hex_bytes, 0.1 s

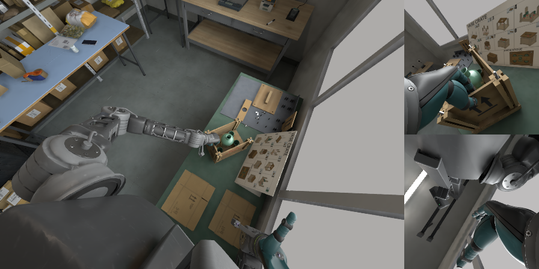R 181 307 -103, 33 -72 62, -31 -70 -65, 96, tips 15 -12 123, 21 106 124, 4 106 125, -13 107 122. L 72 835 258, 5 100 1, -91 5 -41, 1, tips 15 -38 124, 24 -54 125, 6 -54 125, -10 -43 56. Base. Head 45 69. Camera 1013, 0 93 36, 100 0 0

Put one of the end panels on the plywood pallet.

8008008008008008000008008008008008008008008008008008008007FE7FE805800800800FFF7EC8CD84C81A78F83C8077A7833800800800800800800800800
